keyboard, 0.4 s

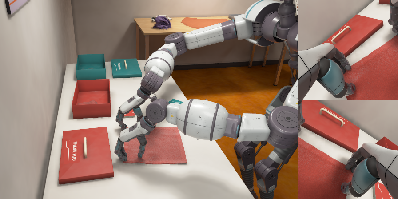R -76 761 1149, 7 100 2, -99 7 -7, 43, tips 21 27 153, 30 90 155, 6 89 154. L -57 760 929, 6 100 0, 100 -6 4, 42, tips 21 -27 153, 30 -90 155, 6 -89 155. Base. Camera 789, 1 47 88, 100 -2 0

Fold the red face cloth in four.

R> d1 r2 e1 j5 index 0 -1 -1 L> d1 r3 w1 j4 index 0 1 0
